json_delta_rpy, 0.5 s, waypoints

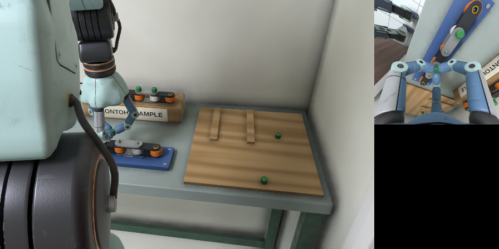R 357 97 919, 0 -1 -100, 100 0 0, 9, tips 0 -13 131, 11 6 132, -11 6 131. Base. Camera -169 -153 1326, 81 13 -57, 15 -99 -1

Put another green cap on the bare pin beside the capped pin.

{"arm": {"position": {"x": 5.7, "y": 31.6, "z": -12.4}, "rotation": {"roll": 0.4, "pitch": -0.1, "yaw": 0.1}, "grip": 0.00, "thumb": {"thumb_x": 0.0, "thumb_y": 7.3, "thumb_z": -5.0}, "index": {"index_x": -10.8, "index_y": -6.0, "index_z": -7.7}, "middle": {"middle_x": 10.2, "middle_y": -6.3, "middle_z": -7.9}}, "base": {"forward": 0.0, "left": 0.1, "turn_left": 0.0}}
